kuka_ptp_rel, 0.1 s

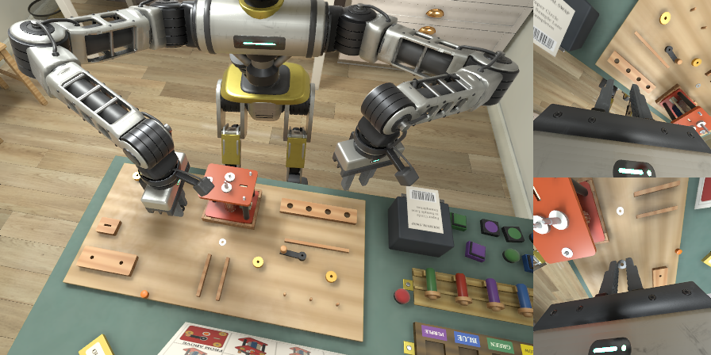R joints 112 34 -109 94 -72 83 -28, 466 -144 149, 1 0 -100, 100 -9 1, 15. L joints 98 53 -81 111 100 -102 -101, 402 218 184, 0 0 -100, 34 -94 0, 30. Torso joints 342. Base. Camera 758 60 742, -53 -4 -84, -7 100 0

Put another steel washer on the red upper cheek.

R: PTP_REL {A1 0.90, A2 -2.42, A3 1.33, A4 -0.65, A5 1.38, A6 1.08, A7 1.96}
R: GRIP(7.1)
